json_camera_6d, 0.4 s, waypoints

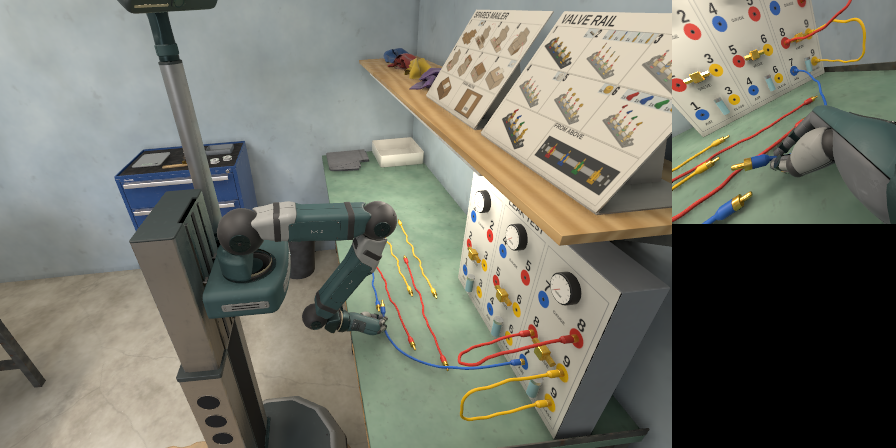R 151 304 1169, 60 4 80, 75 33 -57, 0, tips 13 36 125, 17 52 126, 7 45 64. Base. Camera 909, -6 -85 -52
{"arm": {"position": [0.151, 0.304, 1.169], "rotation": [0.288, -0.943, -0.168, 0.749, 0.331, -0.574], "gripper": 0.000, "thumb": [0.013, 0.036, 0.125], "index": [0.017, 0.052, 0.126], "middle": [0.007, 0.045, 0.064]}, "base": [0.000, 0.000, 0.000]}

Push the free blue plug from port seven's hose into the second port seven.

{"arm": {"position": [0.187, 0.254, 1.092], "rotation": [0.437, -0.843, -0.313, 0.621, 0.535, -0.573], "gripper": 0.000, "thumb": [0.017, 0.061, 0.116], "index": [0.021, 0.030, 0.116], "middle": [0.007, 0.045, 0.063]}, "base": [0.000, 0.000, 0.000]}
